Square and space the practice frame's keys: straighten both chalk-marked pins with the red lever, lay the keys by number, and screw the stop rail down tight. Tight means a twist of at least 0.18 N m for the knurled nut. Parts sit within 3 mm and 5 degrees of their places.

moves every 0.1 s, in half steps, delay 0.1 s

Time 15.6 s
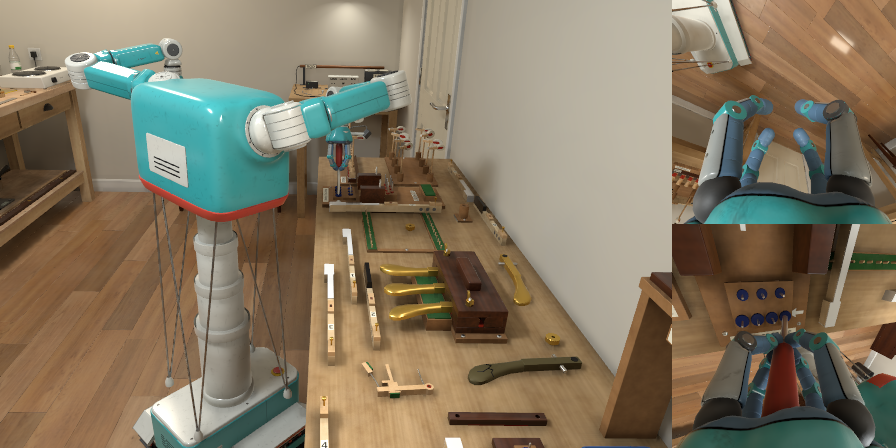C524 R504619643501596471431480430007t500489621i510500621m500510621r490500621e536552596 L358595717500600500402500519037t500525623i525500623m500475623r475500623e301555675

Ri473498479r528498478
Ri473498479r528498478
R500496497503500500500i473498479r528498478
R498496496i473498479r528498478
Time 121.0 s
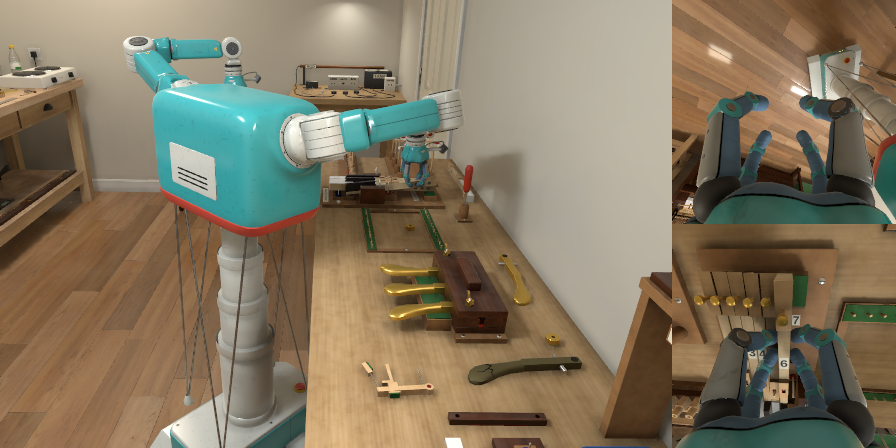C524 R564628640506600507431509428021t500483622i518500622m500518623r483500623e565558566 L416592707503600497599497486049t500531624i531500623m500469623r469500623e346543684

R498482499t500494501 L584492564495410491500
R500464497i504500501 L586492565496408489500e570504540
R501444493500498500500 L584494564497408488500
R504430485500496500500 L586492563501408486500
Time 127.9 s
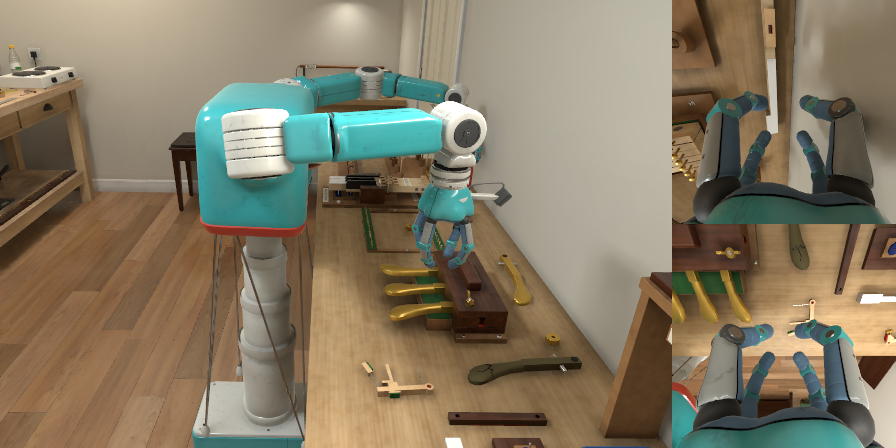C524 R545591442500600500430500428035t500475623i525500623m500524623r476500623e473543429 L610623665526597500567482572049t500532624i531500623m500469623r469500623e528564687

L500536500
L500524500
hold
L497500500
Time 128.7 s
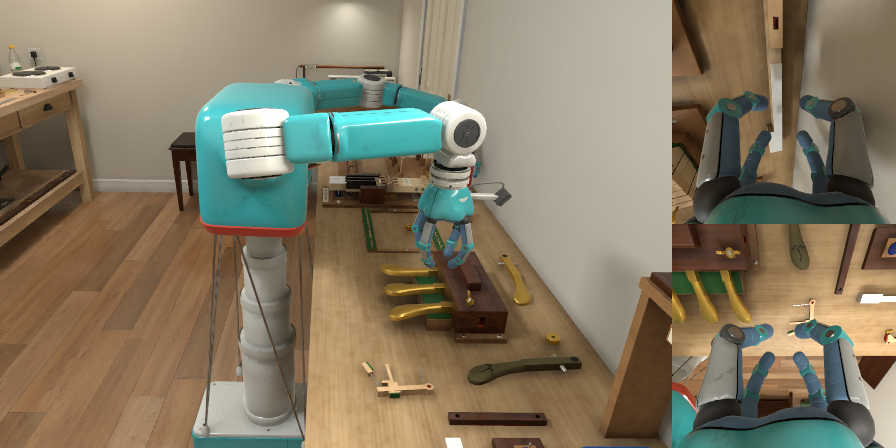C524 R545591442500600500430500428035t500475623i525500623m500524623r476500623e473543429 L611631665526597500567482572049t500532624i531500623m500469623r469500623e528568686

L501528498
L500530500
L497528500
L497522500
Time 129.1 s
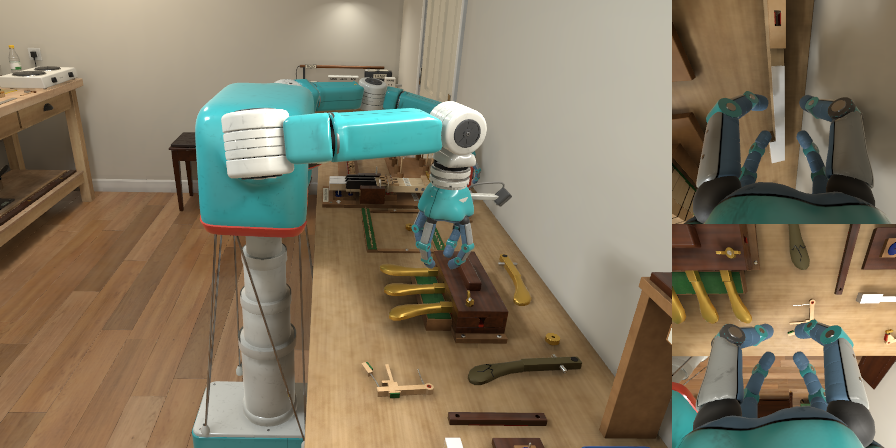C524 R545591442500600500430500428035t500475623i525500623m500524623r476500623e473543429 L611638665525597500568482571049t500532624i531500623m500469623r469500623e529571685

L500518500
L498516499
L497508500
hold
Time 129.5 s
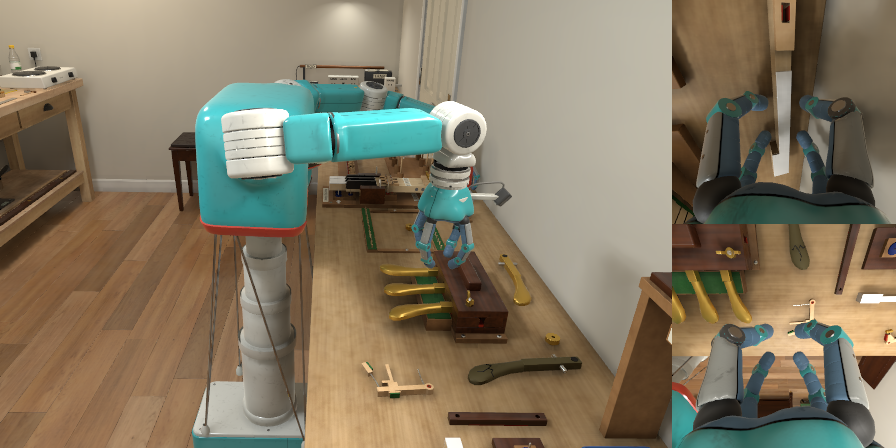C524 R545591442500600500430500428035t500475623i525500623m500524623r476500623e473543429 L611643665525597500568482571049t500532624i531500623m500469623r469500623e529573684

hold
hold
L498498499t500491500i492500500m500509500r509500500
Lt500487500i488500500m500512500r513500500
Lt500487500i488500500m500513500r513500500
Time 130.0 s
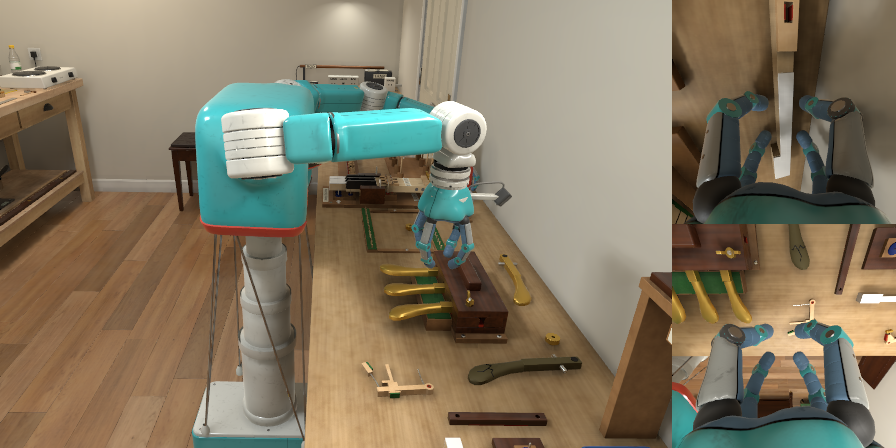C524 R545591442500600500430500428035t500475623i525500623m500524623r476500623e473543429 L611643665525597500568482571046t500530624i530500623m500470623r470500624e529573684

L500498500t500494500i488500500m500511500
Lt500494500i495500500m500506500r507500500
Li495500499m500502499r505500499
Lt500492496i490500495m500511494r512500494
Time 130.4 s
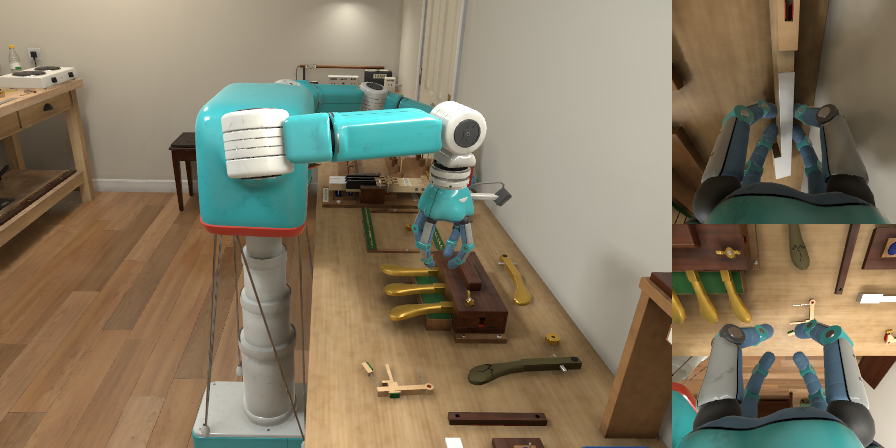C524 R545591442500600500430500428035t500475623i525500623m500524623r476500623e473543429 L611643665525597500568482571022t500518624i518500624m500483624r482500624e529573684

L498496499t500488493i484500491m500518490r517500490
L498490496t500491495i487500493m500514493r513500493
L499484489502500501500t500494496i488500494m500513494r510500495
L497486475500500503500r510500495
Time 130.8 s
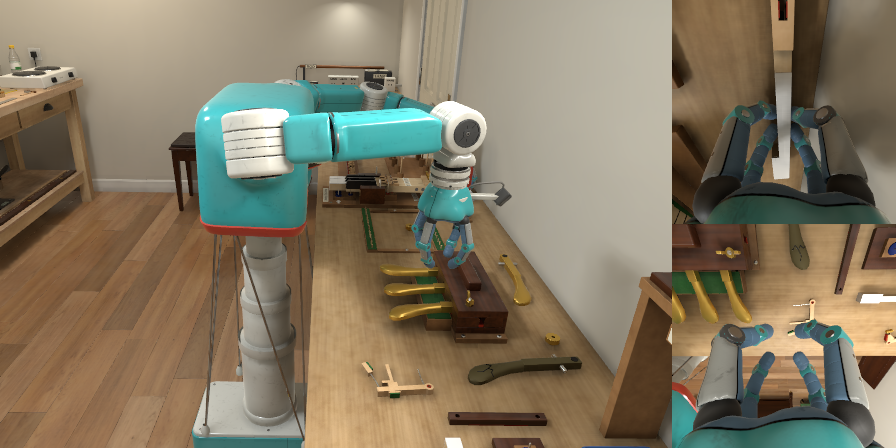C524 R545591442500600500430500428035t500475623i525500623m500524623r476500623e473543429 L611642664525597500568482571017t500514622i517500623m500484623r485500622e530572684

L495492461499500504500t500493496i487500493m500514493
L497496452501500506500t500491495i485500492m500516491r513500493
L497496446501500506500t500488494i482500490m500520489r517500491
L496496443499500507500t500486493i479500488m500522487r519500489
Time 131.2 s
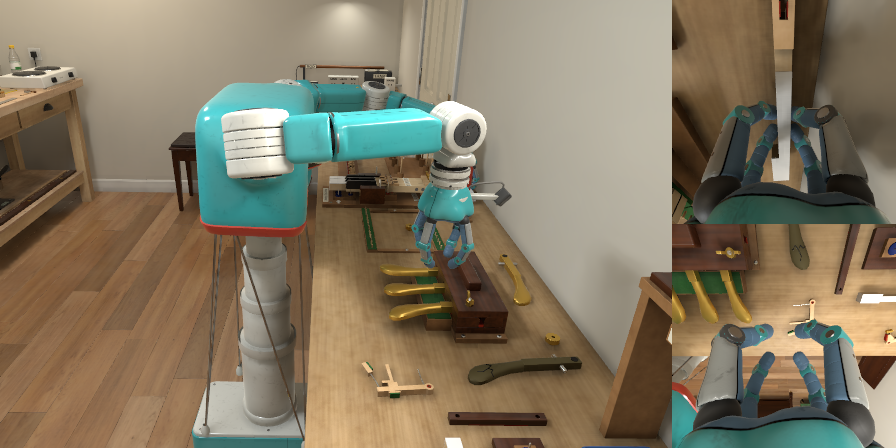C524 R545591442500600500430500428035t500475623i525500623m500524623r476500623e473543429 L610641655522598500569485571017t500515622i516500622m500484623r486500622e533572679

L497496442499500507500t500486492i478499486m501524485r521499488
L497496442501500506500r520499488
L496496443501500506500i478499487m501523487r520499489
L496498443499500507500t500487493i478499487m501522487r519499489
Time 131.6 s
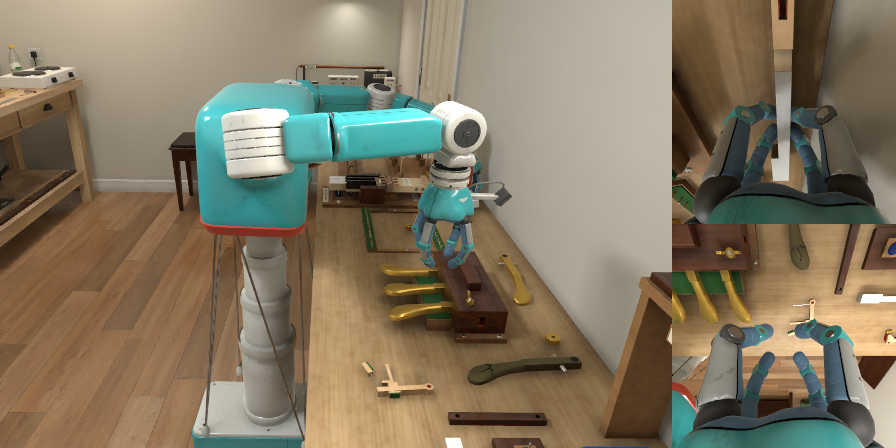C524 R545591442500600500430500428035t500475623i525500623m500524623r476500623e473543429 L610641644517599500569488571016t500514622i516500622m500484623r486500622e536572673

L496498443501500508500
L496496443501500506500
L497496446501500506500i479499487m501522487r519499489
L498498455501500506500i479499487m501522487r518499490
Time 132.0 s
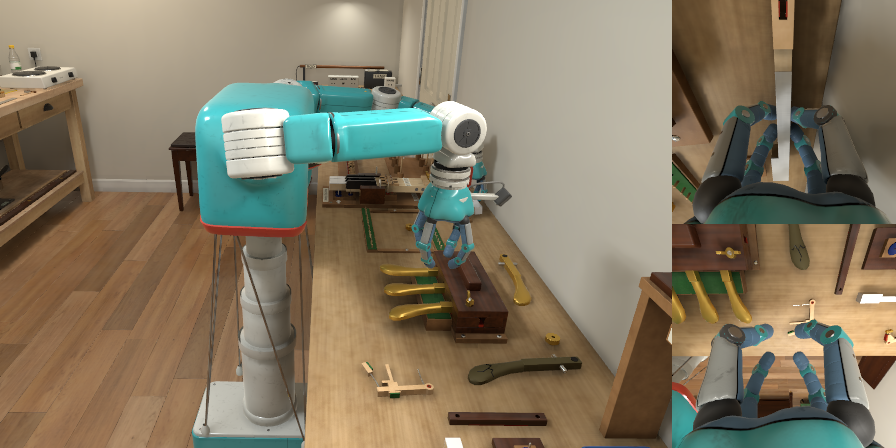C524 R545591442500600500430500428035t500475623i525500623m500524623r476500623e473543429 L609641632512599500570491571016t500514622i516500622m500484623r486500622e539573663

L497500465499500504500
L498504480i479499487m501521487r518499490
L499508492t500488493i479499488m501522487r518499490
L498506499i479499488m501522487r518499490
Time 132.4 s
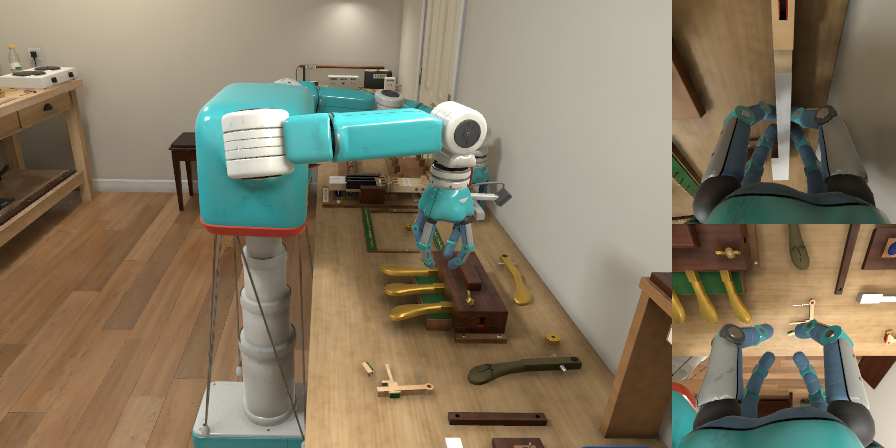C524 R545591442500600500430500428035t500475623i525500623m500524623r476500623e473543429 L609642624508600500570494571016t500514622i516500622m500484623r486500622e540575655

Li479499488m501522487r518499490
Li479499487m501522486r518499490
Li479498487m501522486r518498490
Lt500490495i484499491m501518490r514499493
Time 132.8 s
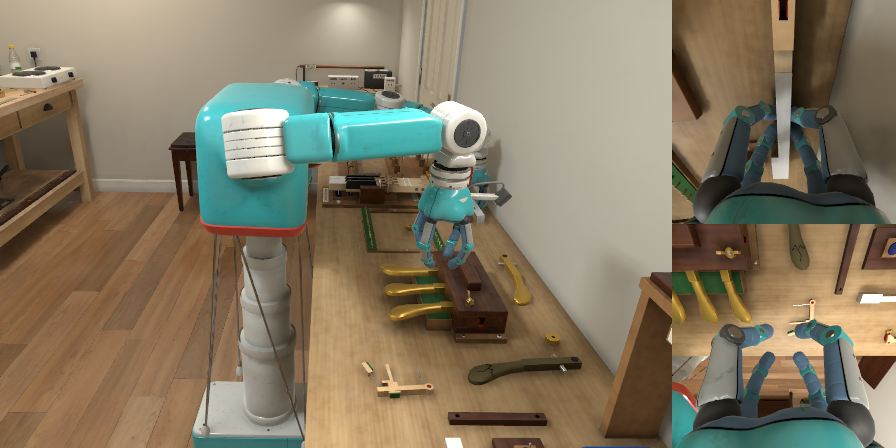C524 R545591442500600500430500428035t500475623i525500623m500524623r476500623e473543429 L609643624509600500570494571016t500514622i516500622m500485623r486500622e540575655

Lt500497498i494500497m500506497r505500498
Lt500501500i501500500m500499500r499500500
Lt500502500i502500500m500498500r498500500
Lt500503500i503500500m500497500r497500500
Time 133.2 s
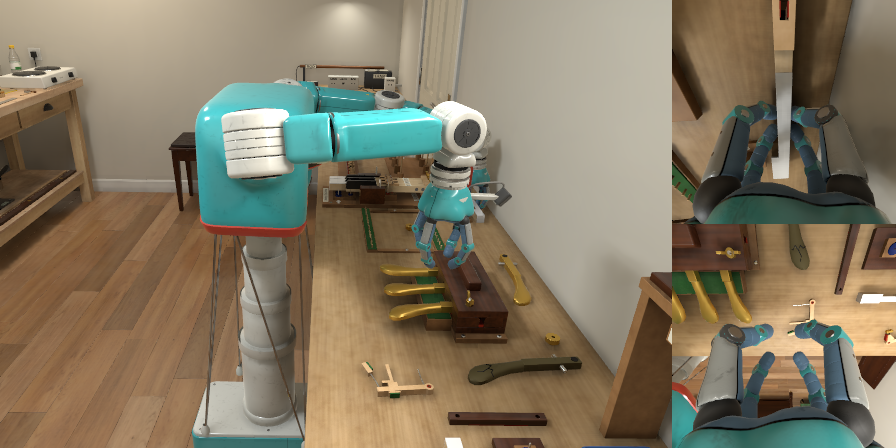C524 R545591442500600500430500428035t500475623i525500623m500524623r476500623e473543429 L609643624509600500570494571020t500516622i517500623m500483623r484500622e540575656

Lt500504500i504500500m500496500r496500500
L498494499t500513500i513500500m500487500r487500500
L498482499t500513501r487500501
L500468500
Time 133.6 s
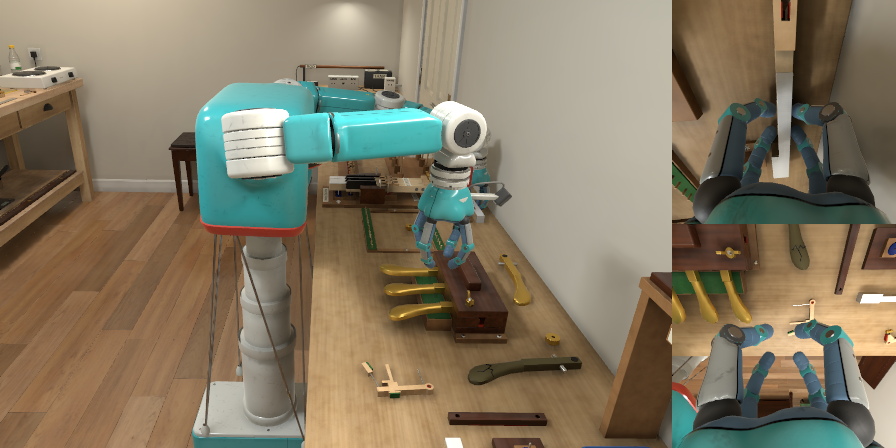C524 R545591442500600500430500428035t500475623i525500623m500524623r476500623e473543429 L609642623509600500570494571037t500525622i525500623m500475623r476500622e540574656

L499450502
L496436502
L489424507
L479420517
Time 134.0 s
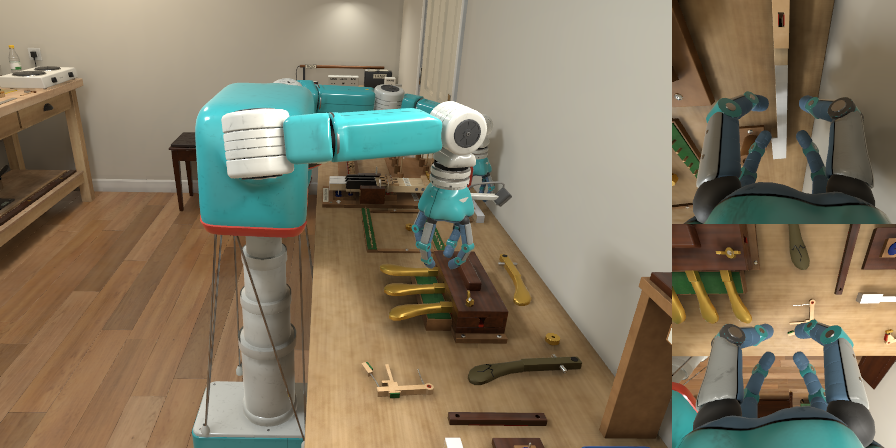C524 R545591442500600500430500428035t500475623i525500623m500524623r476500623e473543429 L609631624509600500570494571049t500531623i531500623m500469623r469500623e540567659

L461428543
L447446570
L451470594500500503500i500500501
L469490608
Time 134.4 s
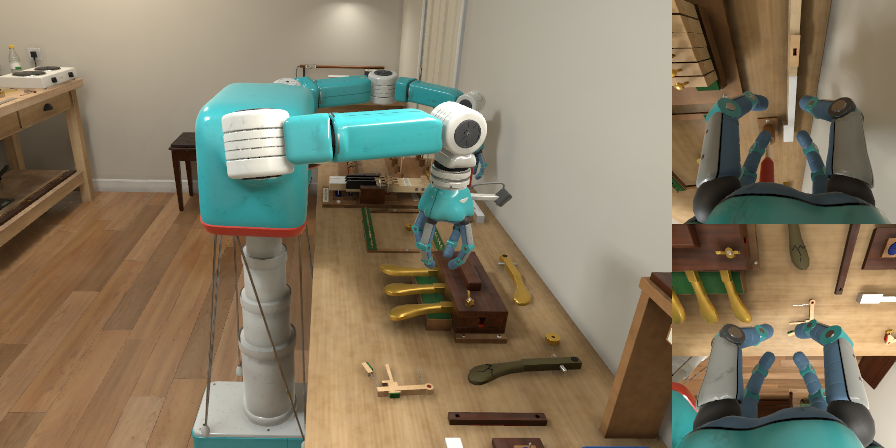C524 R545591442500600500430500428035t500475623i525500623m500524623r476500623e473543429 L600618636509600500570494571049t500531623i531500623m500469623r469500623e533559677

L502498611
L529502605
L543516585
L543532562
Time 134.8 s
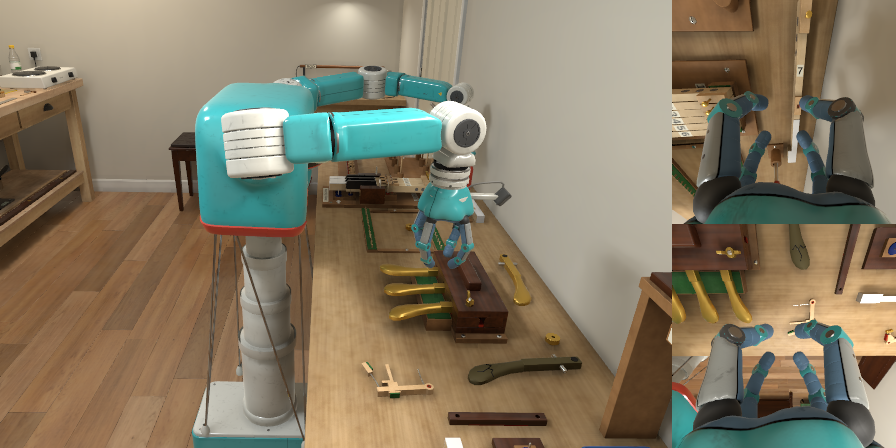C524 R545591442500600500430500428035t500475623i525500623m500524623r476500623e473543429 L601618657508600500570495571049t500531623i532500624m500469623r469500623e530560684

L528540535502498501500
L510542513
L500536503500500500500
L499524502
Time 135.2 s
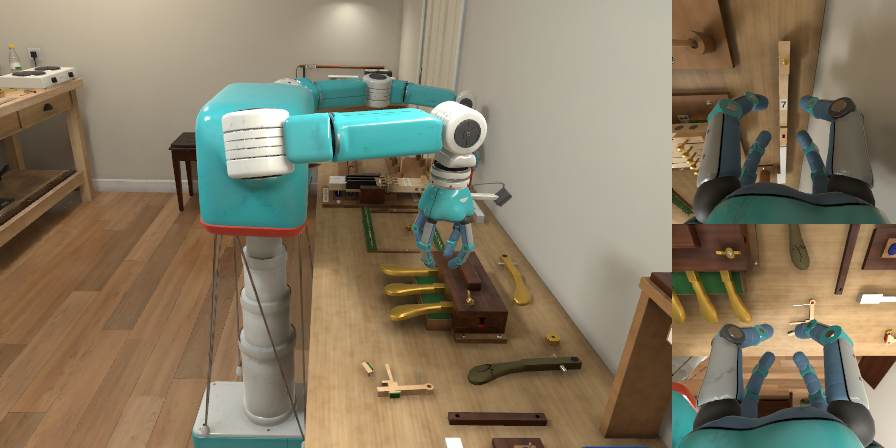C524 R545591442500600500430500428035t500475623i525500623m500524623r476500623e473543429 L608627665507600500570495572049t500531623i531500624m500469623r469500623e533566679

L500512500
hold
hold
hold
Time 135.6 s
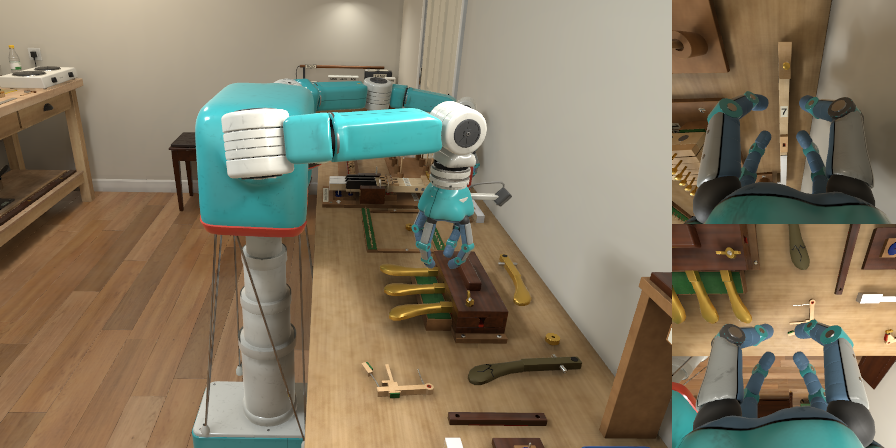C524 R545591442500600500430500428035t500475623i525500623m500524623r476500623e473543429 L608630666507600500570495571049t500531623i531500624m500469623r469500623e533568678

L500508500
L501520498
L501528498500502500500
L503530500
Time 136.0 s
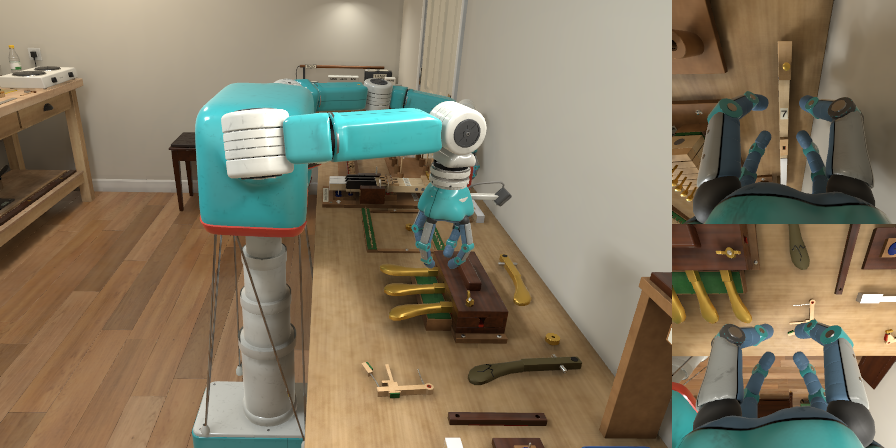C524 R545591442500600500430500428035t500475623i525500623m500524623r476500623e473543429 L608633665507600500570495571049t500531623i531500624m500469623r469500623e533569678

L500528500
L498522499
L499516502
L499514502
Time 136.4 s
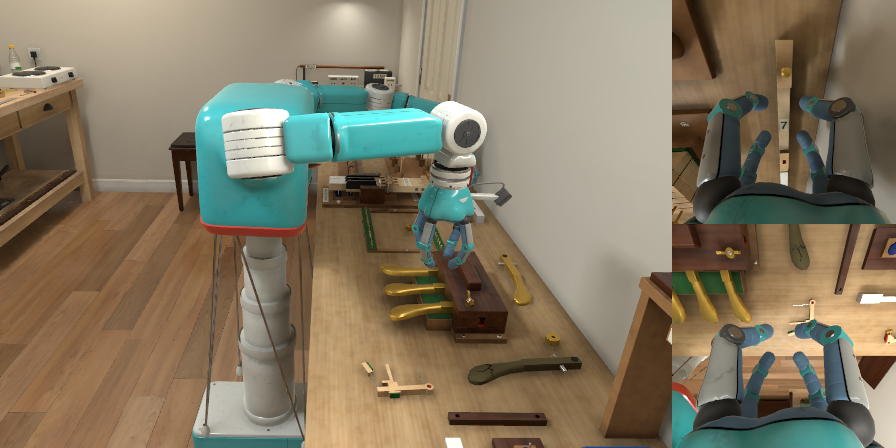C524 R545591442500600500430500428035t500475623i525500623m500524623r476500623e473543429 L608639665507600500570495571049t500531623i531500624m500469623r469500623e534573676

L498508499
hold
hold
hold
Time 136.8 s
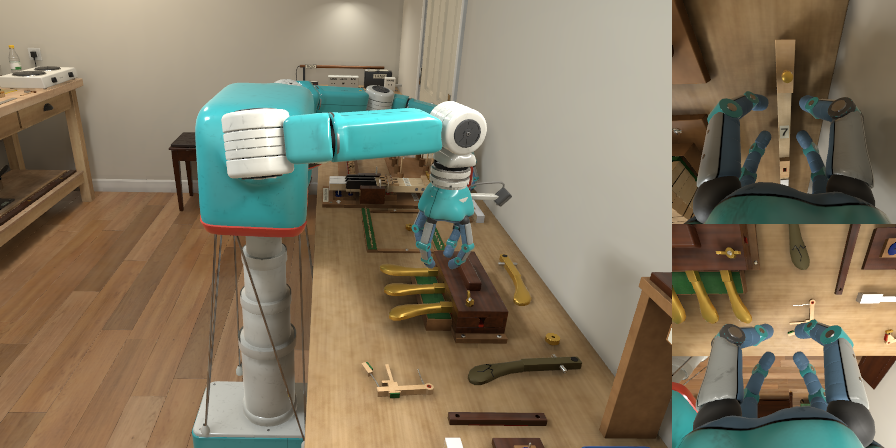C524 R545591442500600500430500428035t500475623i525500623m500524623r476500623e473543429 L608642665507600500570495571049t500531623i531500624m500469623r469500623e534574675

R502502491t500495500i505500500m500505500r495500500 L499498502t500491500i491500500m500508500r509500500
R505508484 Lt500488500i487500500m500512500r512500500
R510514477 L498498499t500487500i487500500m500512500r513500500
R514518473 L498498499t500493500i493500500m500510500
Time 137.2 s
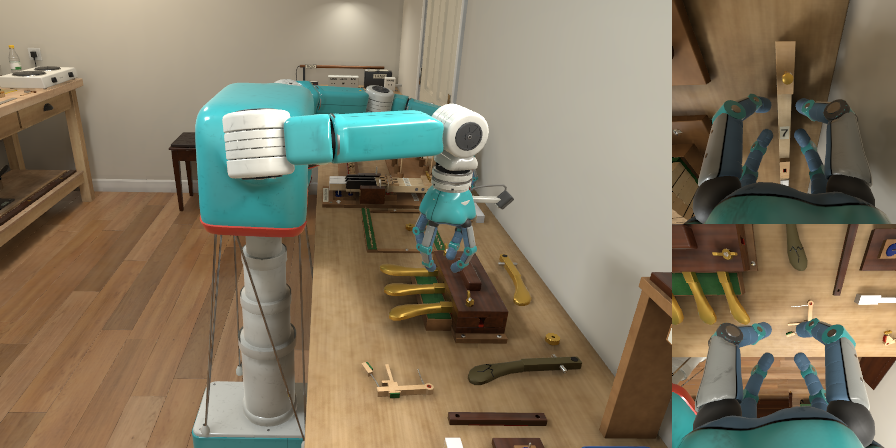C524 R545592440500600500430500428042t500472623i528500623m500528623r473500623e474543429 L608642665507600500570495571036t500524623i525500624m500474623r475500624e534574675

R517524465 Lt500493497i489500495m500510496r511500496
R519526459 Lt500485492i477500488m500521489r522500488
R523530452 Lt500484492i477500488m500521488r522500488
R527534447 L498494499t500484491i477500486m500522487r523500486
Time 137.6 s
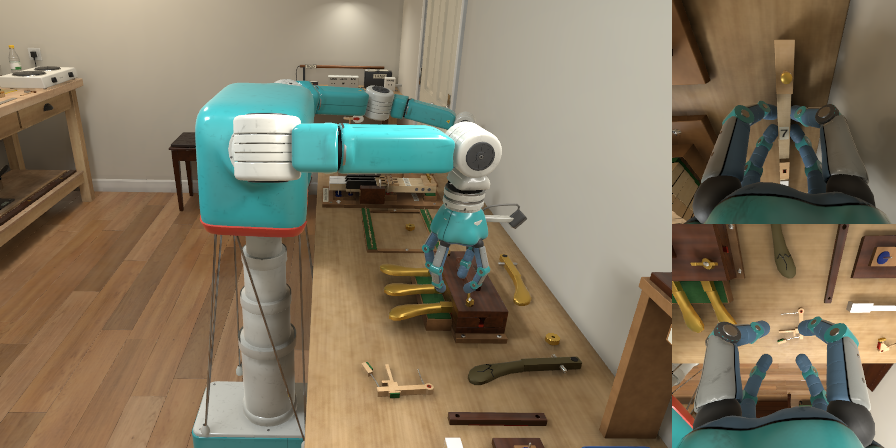C524 R550597432500600501430500428045t500470623i529500623m500529623r471500623e477544429 L608642665507600500570495571018t500515622i516500622m500484622r485500622e534575675

R526536444498502499500 L498480499t500484491i476500485m500523486
R526538444 L499462502
R526542444 L497444500m500522486
R527544447 L497432500m500523486r524500485
